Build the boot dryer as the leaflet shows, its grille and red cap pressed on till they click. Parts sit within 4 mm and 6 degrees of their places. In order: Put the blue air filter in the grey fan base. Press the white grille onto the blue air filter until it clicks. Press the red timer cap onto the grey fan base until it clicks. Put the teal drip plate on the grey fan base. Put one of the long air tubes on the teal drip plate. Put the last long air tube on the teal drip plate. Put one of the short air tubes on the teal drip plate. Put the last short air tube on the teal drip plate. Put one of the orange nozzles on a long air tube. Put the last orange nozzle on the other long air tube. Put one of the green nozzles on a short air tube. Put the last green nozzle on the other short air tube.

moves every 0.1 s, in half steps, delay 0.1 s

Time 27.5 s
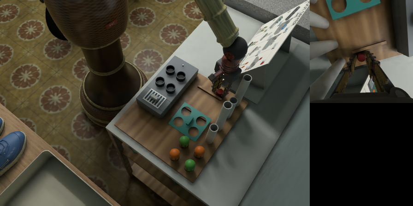C562 R558761402499600500439500579029e494621451

hold
hold
R496478501
R493456503
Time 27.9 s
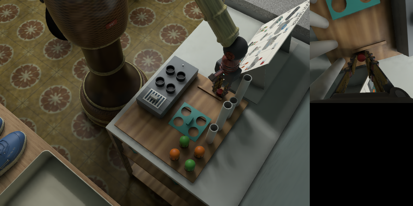C562 R558760403499600500439500579028e494620451

R484434509500504500500
R468426521500506500500
R451426536500510500500
R436432547500514500500
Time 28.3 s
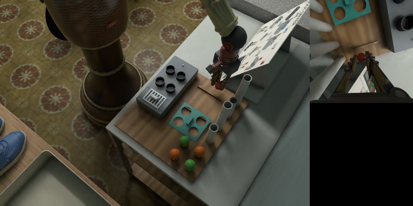C562 R553746406500600499443501582028e489604455

R423444556501516502500
R421450558501514502500
R419460559502514500500
R417470559502516500500
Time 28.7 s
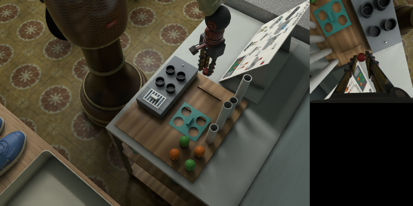C562 R538736418500600499451501587028e480587461

R417486559501516502500
R422500554501514502500
R436524547501510502500
R451540534502508500500
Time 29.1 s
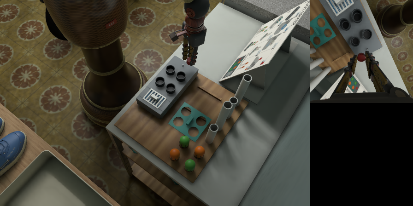C562 R522736428500600499460501592028e474580466

R471542520
R486532507
R496516501
hold
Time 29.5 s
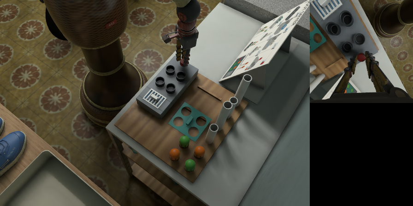C562 R519744431499600500462500593028e475584465

hold
hold
hold
hold
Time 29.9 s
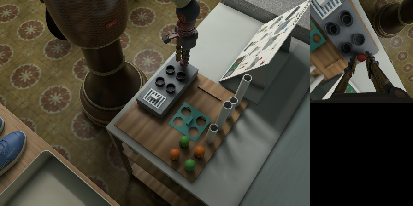C562 R519744431500600500462500592028e475583465

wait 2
R498500500
R500504500
R500508500
R498510500
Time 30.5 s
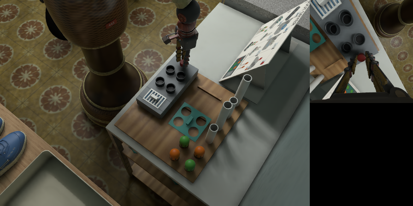C562 R519745431500600500462500592028e476585464

R496512499
R496516501
R498516501
R498512500
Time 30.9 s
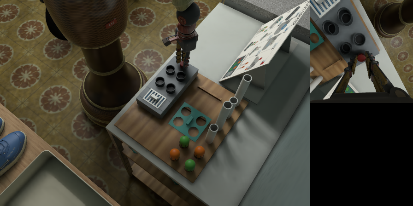C562 R519748431499600500462500592028e477587463

R498518500
R498524500
R498530500500500502500
R498536500
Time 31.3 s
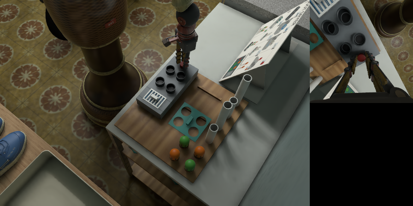C562 R519748431500600500462500592028e477588463

hold
hold
R498520501
R498504501
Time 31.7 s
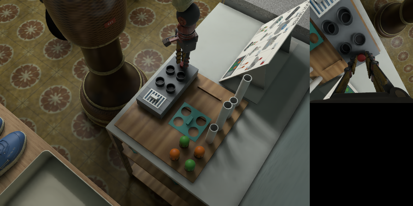C562 R519748431499600500462500592028e478588463

R498498501
R498494501
R498492501
hold
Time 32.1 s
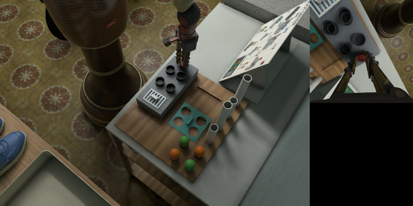C562 R519748431499600500462500592028e477587464

hold
R498494500500500500512
hold
hold
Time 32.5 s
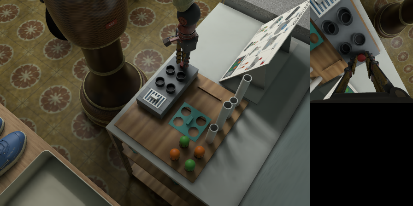C562 R519748431499600500462500592028e477587464

hold
hold
hold
hold
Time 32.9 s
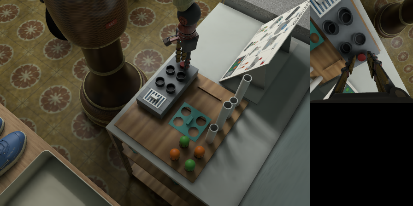C562 R519748431499600500462500592040e477586464

hold
hold
R496498501
hold
hold
R496498499
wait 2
